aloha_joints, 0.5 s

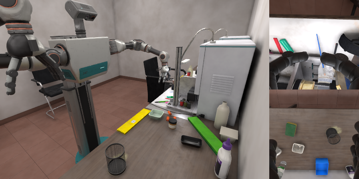R joints 171 87 -131 134 122 -115 -37, 345 -453 409, 0 0 -100, 0 100 0, 126, tips 0 -75 145, 23 74 147, 0 74 147, -23 74 147. L joints 103 88 -123 91 -83 59 80, 468 558 112, 20 -12 -97, 18 98 -8, 18, tips 0 19 129, 23 -103 129, 0 -17 131, -23 -103 129. Torso joints 683. Base. Camera 848 -655 538, -49 79 -37, 86 51 -5
[1.806, 1.544, -2.149, 1.591, -1.442, 1.024, 1.391, 0.14, 0.000, 0.019, 0.129, 0.023, -0.103, 0.129, 0.000, -0.017, 0.131, -0.023, -0.103, 0.129, 2.980, 1.525, -2.287, 2.346, 2.129, -2.008, -0.644, 1.00, 0.000, -0.075, 0.145, 0.023, 0.074, 0.147, 0.000, 0.074, 0.147, -0.023, 0.074, 0.147, 0.683, 0.000, 0.000, 0.000]

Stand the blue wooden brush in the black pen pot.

[1.746, 1.538, -2.169, 1.539, -1.413, 0.903, 1.567, 0.14, 0.000, 0.019, 0.129, 0.023, -0.103, 0.128, 0.000, -0.017, 0.130, -0.023, -0.103, 0.128, 2.980, 1.525, -2.287, 2.346, 2.128, -2.008, -0.644, 1.00, 0.000, -0.075, 0.145, 0.023, 0.074, 0.147, 0.000, 0.074, 0.147, -0.023, 0.074, 0.147, 0.683, 0.000, 0.000, 0.000]
